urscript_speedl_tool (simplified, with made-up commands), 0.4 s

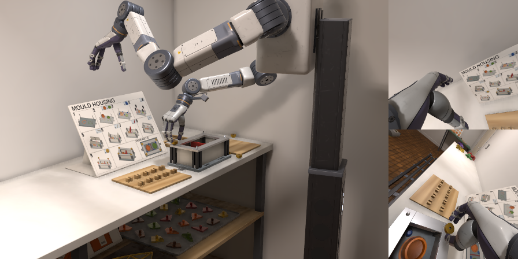R -79 549 2011, 0 100 0, -73 0 -68, 33, tips 15 23 125, 23 71 126, 6 71 126, -10 41 65, -22 40 59. L -308 239 1856, 0 100 0, 91 0 -40, 96, tips 15 12 123, 21 -106 124, 4 -106 125, -13 -107 122, -28 -104 102. Base. Camera 666, 0 25 97, 100 0 0

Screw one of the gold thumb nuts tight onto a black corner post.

right: speedl(in_tool([-0.001, 0.000, 0.025, 0.00, 0.00, -0.02]), a=5)
right: rq_move(164)
right: set_thumb([0.000, 0.000, 0.000])
right: set_index([0.000, 0.000, 0.000])
right: set_middle([0.000, 0.000, 0.000])
right: set_ring([0.000, 0.000, 0.000])
right: set_little([0.000, 0.000, 0.000])
left: speedl(in_tool([0.000, 0.000, 0.000, 0.00, 0.00, 0.00]), a=5)
left: rq_move(0)
left: set_thumb([0.000, 0.000, 0.000])
left: set_index([0.000, 0.000, 0.000])
left: set_middle([0.000, 0.000, 0.000])
left: set_ring([0.000, 0.000, 0.000])
left: set_little([0.000, 0.000, 0.000])
set_base([0.000, 0.000, 0.000])
